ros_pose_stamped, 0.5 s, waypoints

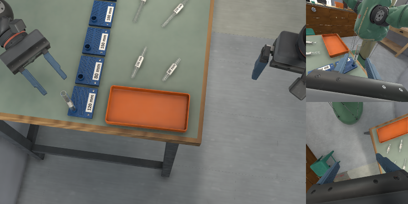R 542 38 1132, 0 0 -100, 0 100 0, 110. L 479 540 959, -49 -80 -35, -85 52 -1, 50. Camera 212 216 1744, 34 9 -94, 26 -97 0
right_pose: {position: {x: 0.5418, y: 0.0384, z: 1.1320}, orientation: {x: 0.000, y: -1.000, z: 0.001, w: 0.001}}
right_gripper: {position: 0.1100}
left_pose: {position: {x: 0.4792, y: 0.5404, z: 0.9590}, orientation: {x: 0.400, y: -0.718, z: 0.280, w: 0.496}}
left_gripper: {position: 0.0500}

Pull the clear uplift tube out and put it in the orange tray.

right_pose: {position: {x: 0.5414, y: 0.0373, z: 1.1310}, orientation: {x: 0.000, y: -1.000, z: 0.001, w: 0.001}}
left_pose: {position: {x: 0.4798, y: 0.5384, z: 0.9590}, orientation: {x: 0.400, y: -0.716, z: 0.281, w: 0.499}}
